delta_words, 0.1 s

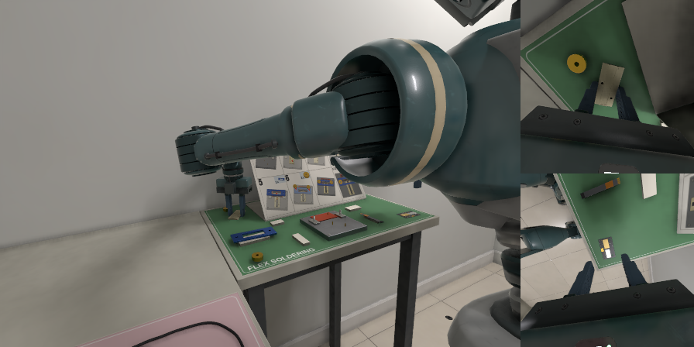R 434 204 710, -1 100 0, -32 0 95, 50. L -99 298 783, -1 100 0, 96 0 -28, 33. Base. Camera 1161, -1 21 98, 100 6 0

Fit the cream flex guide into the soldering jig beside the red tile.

L up 10 tipaway 0 close 2 B500500500
